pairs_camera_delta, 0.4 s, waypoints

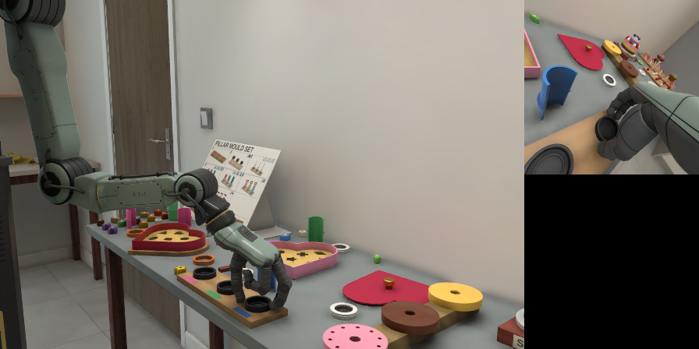R -8 255 1007, 1 98 18, 94 5 -35, 58, tips 19 18 149, 31 95 150, 8 95 150, -13 49 78. Base. Camera 1262, -1 -98 -17

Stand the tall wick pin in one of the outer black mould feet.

position x=+0 y=-13 z=-2 grip=+1 thumb thumb_x=+0 thumb_y=-1 thumb_z=+0 index index_x=+0 index_y=+0 index_z=+0 middle middle_x=+0 middle_y=+0 middle_z=+0 ring ring_x=+0 ring_y=+0 ring_z=+1 | base forward=+0 left=+0 turn_left=+0.0
